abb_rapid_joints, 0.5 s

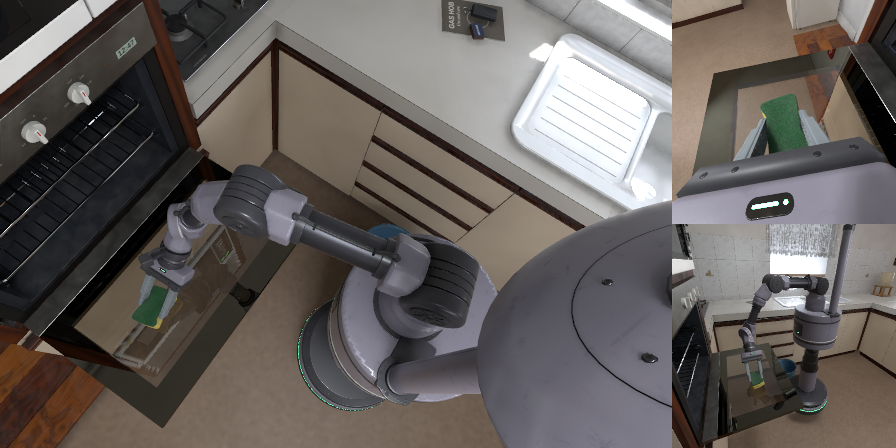R joints -11 80 74 59 55 23, 530 285 807, -3 70 -71, 100 3 0, 51. Torso joints 232. Camera 163 286 1939, 9 -37 -93, -84 -53 13
MoveAbsJ [-11.2,79.6,74.1,58.5,54.5,22.7], vmax, fine, tool0;
g_MoveTo 51.4;
Set_torso [232.1];

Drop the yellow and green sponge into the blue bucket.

MoveAbsJ [-11.8,79.1,74.3,58.8,54.6,23.0], vmax, fine, tool0;
g_MoveTo 49.5;
